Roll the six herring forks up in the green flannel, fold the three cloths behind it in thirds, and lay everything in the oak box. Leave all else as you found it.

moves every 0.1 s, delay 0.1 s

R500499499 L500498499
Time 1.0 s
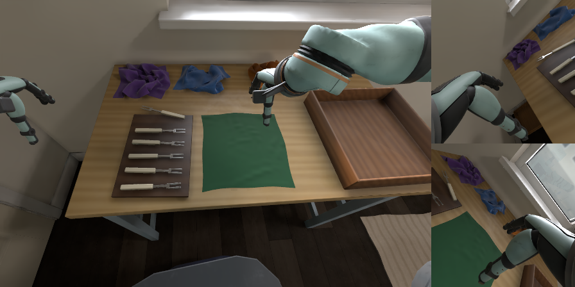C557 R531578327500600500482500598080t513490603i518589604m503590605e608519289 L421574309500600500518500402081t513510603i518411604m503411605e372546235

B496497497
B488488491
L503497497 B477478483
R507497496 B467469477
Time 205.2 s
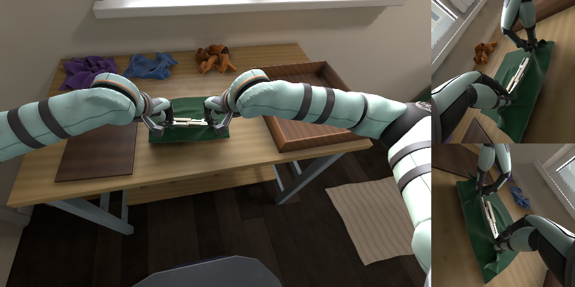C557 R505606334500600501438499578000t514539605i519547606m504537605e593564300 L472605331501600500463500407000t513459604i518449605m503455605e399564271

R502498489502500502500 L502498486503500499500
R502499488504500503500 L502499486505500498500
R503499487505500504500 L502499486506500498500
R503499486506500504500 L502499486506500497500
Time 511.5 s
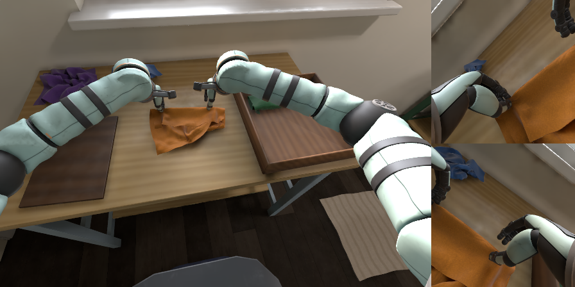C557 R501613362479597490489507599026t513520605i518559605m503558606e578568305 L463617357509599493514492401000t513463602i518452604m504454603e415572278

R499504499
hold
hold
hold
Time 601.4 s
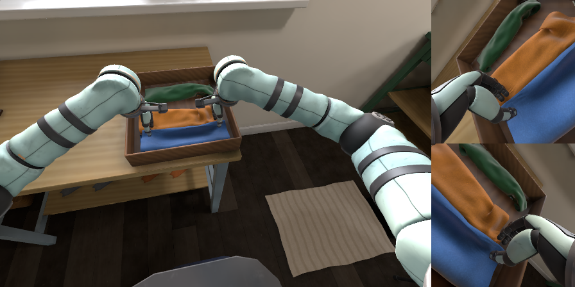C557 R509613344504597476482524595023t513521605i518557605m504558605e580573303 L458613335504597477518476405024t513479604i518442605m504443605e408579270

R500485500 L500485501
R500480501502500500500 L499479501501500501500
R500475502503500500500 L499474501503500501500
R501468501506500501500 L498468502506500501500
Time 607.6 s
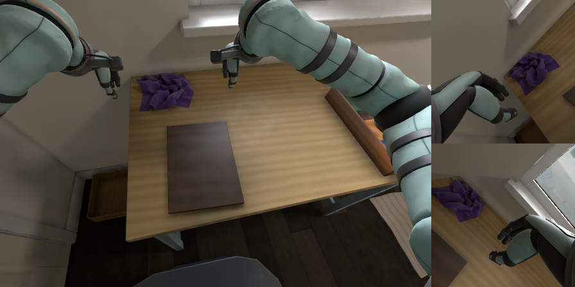C557 R514578349497600500481500598025t513521605i518558605m504559605e588557304 L446578336503600501518500402025t513480604i518442605m504442605e396564269

R476518512500492500500 L501519518500503500500
R471523516500490500500i500499500m500499500 L501523522500503500500
R470525516501490500500 L501524523501503500500
R471523515501490501500 L502524521501504500500
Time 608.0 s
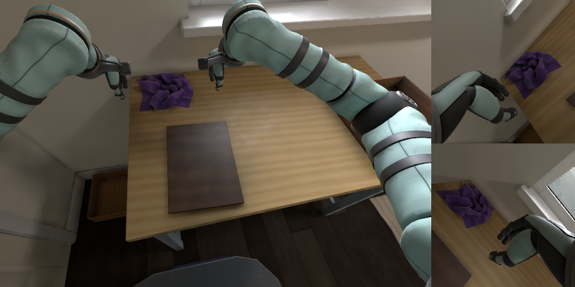C557 R504586354497600498470501595025t513521605i518558605m504558605e579563306 L447586344503600500515500401025t513479604i518442605m504442605e400569270

R474522514501491501500 L502523520501504500500
R476521514501493500500 L501522520501504500500
R477521515502493501500 L501522520501504500500
R477521515502493501500 L501521521502504500500
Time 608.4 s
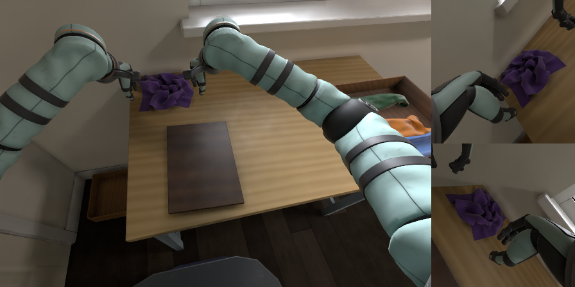C557 R493596361498600498458501591024t513521605i518557605m504558605e568568307 L447596354503600500509500400024t513479604i518442605m504442605e406574272

R480520514502495501500 L501519520503503500500
R482518513503496502500 L501519517503503500500
R487517509503497502500 L501517512
R493515505502498501500 L500515507502501500500
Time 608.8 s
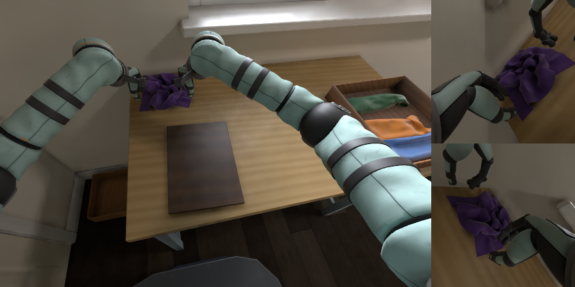C557 R483606368496600500450498587024t513521605i518557605m504558605e558571306 L448606363504600502503502400024t513479604i518442605m504442605e411576274

R498513501 L501513502501501500500
R500512499 L501511499
R500508499 L500508499
R500504499 L500505499
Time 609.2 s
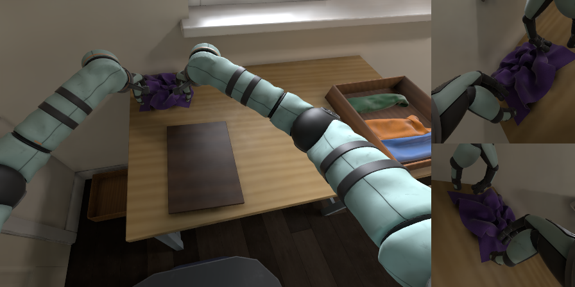C557 R481613370495600501448496586024t513520605i518557605m504558605e556573305 L448613365503600503502503400024t513479604i518442605m504442605e413578274

R501501499
hold
hold
hold
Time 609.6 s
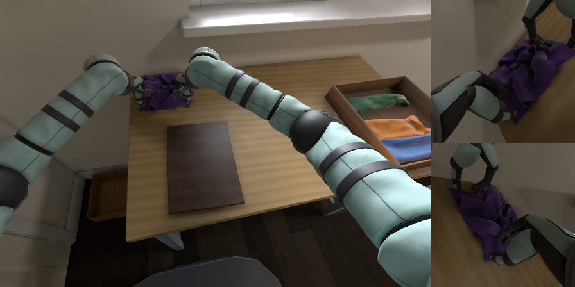C557 R481615370495600502448496586024t513520605i518557605m504558605e555574305 L448615365503600503502503400024t513479604i518442605m504442605e413579274

R500500498 L501500499
R500502498 L501502499
R501503498 L501504499
R501503498 L501504499
R500503498 L501503499
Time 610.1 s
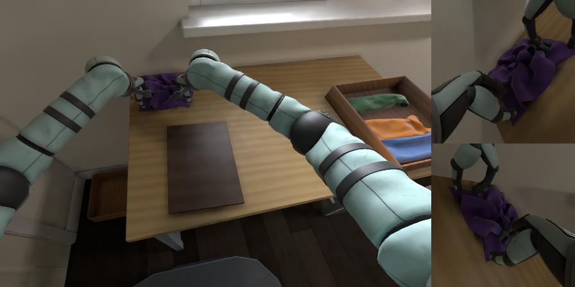C557 R481616369495600502448496586024t513520605i518557605m504558605e555575304 L448616365504600503502503400024t513479604i518442605m504442605e413579273

R500503499 L501502498
R501502499 L501501498
R501501498 L501501499
R500501498 L501502499
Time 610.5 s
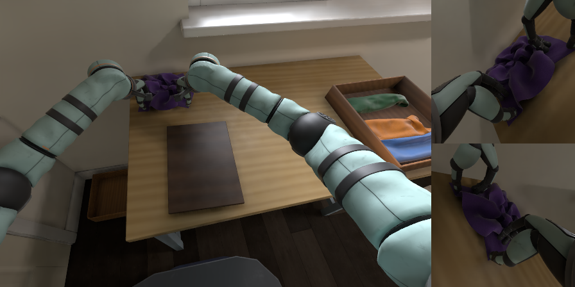C557 R481618369495600501449496586024t513520605i518557605m504558605e555576304 L448618365503600503502503400024t513479604i518442605m504442605e414580273

R500501499 L500501499
R500502499 L500501499
R500503499t500501500 L500502499
R500499499 L500499500
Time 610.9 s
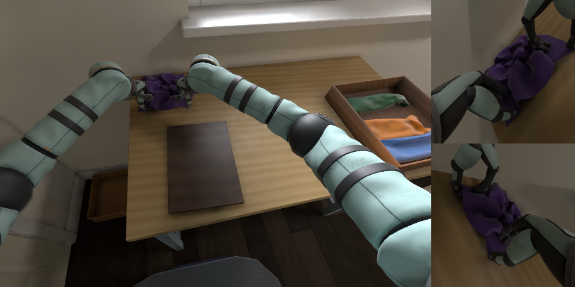C557 R481619370495600502448496586024t513521604i518557605m504558605e554576304 L448619365503600503502503400024t513478604i518442605m504442605e414581274

Lt500501500
Lt500502500
R501499499
hold
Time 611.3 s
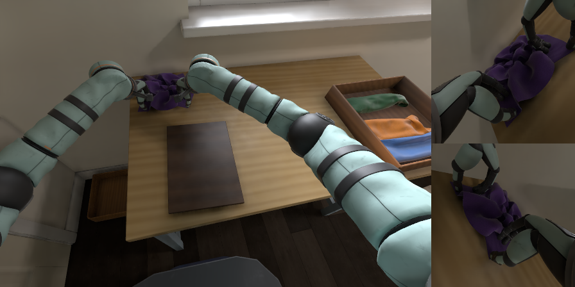C557 R481619370495600501448496586023t513521604i518557605m504558605e554576304 L448619365503600503502503400025t513479604i518442605m504442605e414580274

Lt500501501
hold
R500500499 L500500498t499501501
R500501499
L500501499
Rt500499500 L500502500
R500502499t500499500
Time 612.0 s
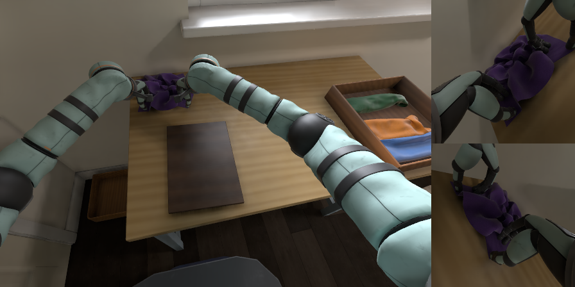C557 R481619370495600502448496586023t513521604i518557605m504558605e554576304 L448619365503600503502503400024t513478605i518442605m504442605e414581274

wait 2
Rt500501500i500498500m500498500 Lt499500500i500502500m500502500
Rt501503500 Lt500497499m500501500
R500502501t501508499i500495499m500497499 L499502500t500498500i500501500m500501500
Rt501512497i500493498m500496498 L499502501
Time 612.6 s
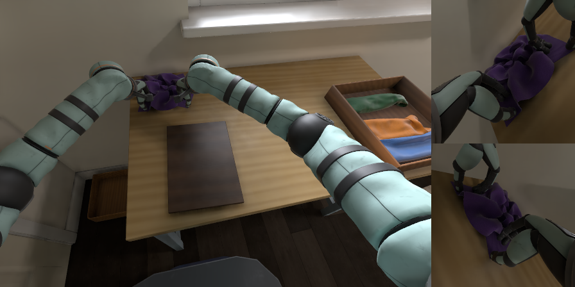C557 R481619370495600501448496586021t512522604i518556605m504556605e554576305 L448619366503600503502503400022t513478604i518443605m504443605e414580274

R499501501t501511497i500493498 L500502502t500495499i500503500m500501500
R499501501t501508498m500497499 Lt500496500i500504500m500504500
R500500501m500498500 L500502501t500495500i500505500m500505500
R500500501 Li500505500
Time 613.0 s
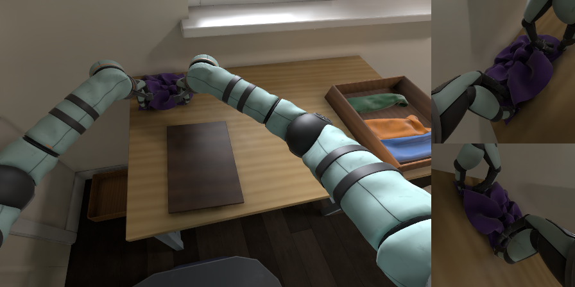C557 R480619370495600501448496586004t514533601i518549603m504552603e553576304 L448619366504600503502503400017t513475604i518446605m504445605e415580274

R499501501t500502500i500498500m500498501 L500501501t500496500i500505500m500505500
L500502501t500496500i500505500m500505500
R500501500t500502500i500498500m500499501 L500502501t500496500i500505500m500505500
R500502500t500503500i500498500m500499501 Lt500496500i500505500m500505500
